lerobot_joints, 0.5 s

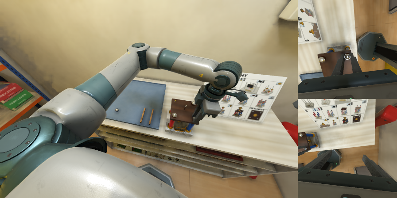R joints 119 59 -95 106 -70 105 -131, 527 -372 355, 0 0 -100, 0 -100 0, 128. L joints 89 10 -84 113 -89 96 -151, 460 -53 167, 0 0 -100, -96 -28 0, 24. Torso joints 686. Head 28 49. Camera 125 34 609, 58 31 -75, 47 -88 0
{"right_j1.pos": 119.4, "right_j2.pos": 59.5, "right_j3.pos": -95.4, "right_j4.pos": 106.1, "right_j5.pos": -70.0, "right_j6.pos": 104.8, "right_j7.pos": -131.5, "right_grip.pos": 100, "left_j1.pos": 88.6, "left_j2.pos": 10.0, "left_j3.pos": -84.3, "left_j4.pos": 113.0, "left_j5.pos": -89.4, "left_j6.pos": 95.7, "left_j7.pos": -150.7, "left_grip.pos": 18, "t1.pos": 686.3, "pan.pos": 27.8, "tilt.pos": 48.7}

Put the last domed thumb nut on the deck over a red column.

{"right_j1.pos": 119.4, "right_j2.pos": 59.5, "right_j3.pos": -95.4, "right_j4.pos": 106.1, "right_j5.pos": -70.0, "right_j6.pos": 104.8, "right_j7.pos": -131.5, "right_grip.pos": 100, "left_j1.pos": 89.5, "left_j2.pos": 9.9, "left_j3.pos": -83.5, "left_j4.pos": 112.8, "left_j5.pos": -88.2, "left_j6.pos": 96.3, "left_j7.pos": -150.7, "left_grip.pos": 27, "t1.pos": 686.4, "pan.pos": 27.8, "tilt.pos": 48.7}
